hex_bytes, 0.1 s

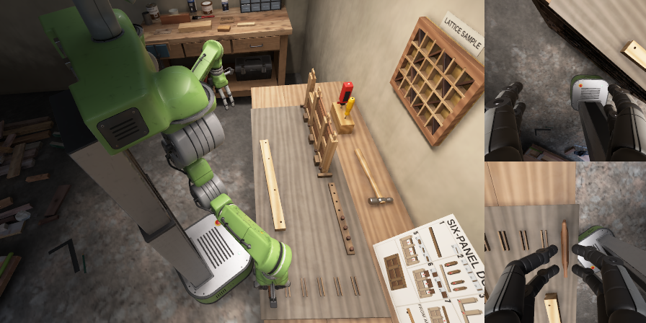R 27 855 182, 0 100 1, -100 0 -1, 21, tips 18 -19 147, 18 18 146, -18 18 147, -18 -18 147. L -163 759 1011, 0 100 0, 58 0 -81, 126, tips 18 74 147, 18 -74 147, -18 -74 147, -18 74 147. Base. Camera 989, -6 78 62, 100 8 0

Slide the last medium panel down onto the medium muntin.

7FE7FB8698038147FFD5E800800800800800800800800800800800800800800800800800800000800800800800800800800800800800800800800800800
